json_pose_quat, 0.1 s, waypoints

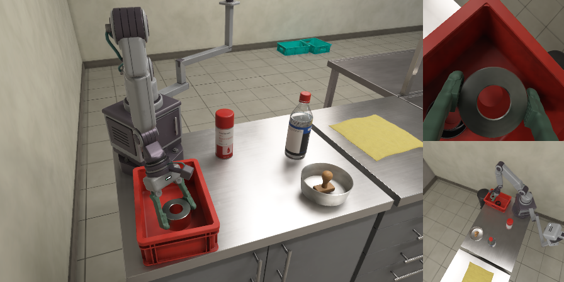R 319 -185 905, 41 -3 -91, -8 -100 0, 74. Camera 729 -548 1488, -53 64 -56, 78 63 -1
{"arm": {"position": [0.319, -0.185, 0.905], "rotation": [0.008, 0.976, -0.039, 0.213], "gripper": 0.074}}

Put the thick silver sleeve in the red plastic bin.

{"arm": {"position": [0.320, -0.194, 0.860], "rotation": [0.018, 0.974, -0.078, 0.210], "gripper": 0.062}}
